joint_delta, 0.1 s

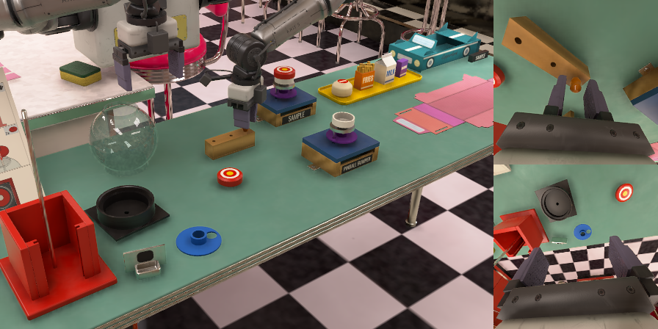R joints 109 44 -89 99 106 -102 57, 514 -224 303, 0 0 -100, 0 100 0, 94. L joints 103 28 -116 124 89 -67 123, 390 84 72, 0 0 -100, -49 87 0, 30. Torso joints 248. Camera 1430 -678 731, -69 51 -52, 59 81 2

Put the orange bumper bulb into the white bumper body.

L495499498499493502502483
